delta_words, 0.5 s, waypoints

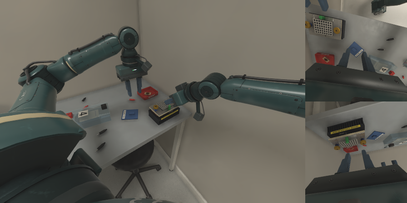R 81 303 412, -43 68 59, -81 0 -59, 35. L -78 265 425, 1 100 0, -83 1 -55, 35. Base. Head 36 37. Camera 456, 0 60 80, 100 0 0

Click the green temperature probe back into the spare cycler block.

R left 12 up 32 near 82 tipaway 0 open 4 L right 1 tipaway 0 B500500500
